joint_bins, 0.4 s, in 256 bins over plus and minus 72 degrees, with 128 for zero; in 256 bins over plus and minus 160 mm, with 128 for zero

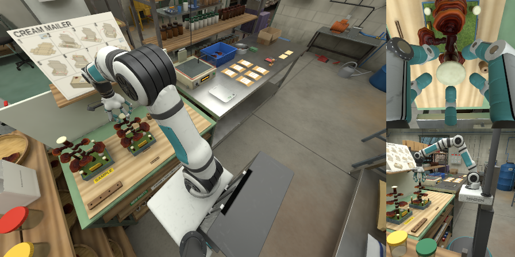R joints -4 22 94 0 64 66, 609 39 308, 0 0 -100, 47 -88 0, 59, tips 0 -38 146, 36 -11 146, 22 30 146, -22 31 146, -35 -11 146. Torso joints 720. Base. Camera -9 133 856, 39 -44 -81, -74 -67 0

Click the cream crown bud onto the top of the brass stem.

129 126 127 128 132 127 109 128 126 128 130 127 128 129 130 128 127 129 128 126 127 128 128 128 128 128
